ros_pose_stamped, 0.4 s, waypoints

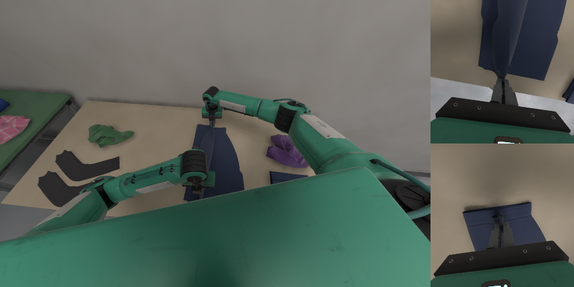R 685 -112 871, -1 0 -100, -25 -97 1, 7. L 292 9 969, -1 -1 -100, -26 -97 1, 4. Base. Head -11 57. Camera 124 -15 1547, 53 -11 -84, -20 -98 0
right_pose: {position: {x: 0.6850, y: -0.1117, z: 0.8715}, orientation: {x: 0.992, y: -0.126, z: -0.007, w: 0.003}}
right_gripper: {position: 0.0068}
left_pose: {position: {x: 0.2925, y: 0.0085, z: 0.9688}, orientation: {x: 0.992, y: -0.130, z: -0.005, w: 0.004}}
left_gripper: {position: 0.0040}
base: {forward: 0.0000, left: 0.0000, turn_left: 0.000}
head: {pan: -0.200, tilt: 1.001}

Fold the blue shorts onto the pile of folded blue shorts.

right_pose: {position: {x: 0.6835, y: -0.1132, z: 0.8703}, orientation: {x: 0.992, y: -0.130, z: -0.002, w: -0.009}}
right_gripper: {position: 0.0077}
left_pose: {position: {x: 0.2890, y: -0.0038, z: 0.9620}, orientation: {x: 0.991, y: -0.134, z: -0.004, w: -0.008}}
left_gripper: {position: 0.0000}
base: {forward: 0.0001, left: 0.0002, turn_left: 0.000}
